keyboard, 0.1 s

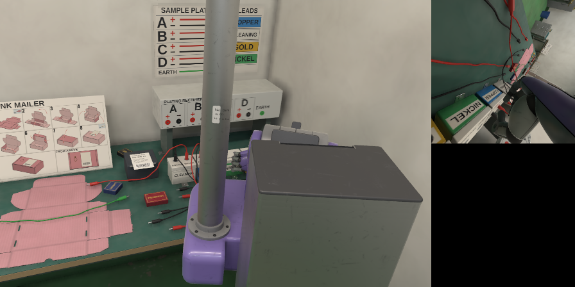R 121 712 1213, -49 34 80, -77 27 -58, 5, tips 18 31 104, 18 66 105, 7 36 87, -8 31 78, -18 32 69. Base. Camera 819, 3 47 88, 100 -5 0

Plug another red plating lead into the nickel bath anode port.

> d20 f4 s9 k1 q4 l6
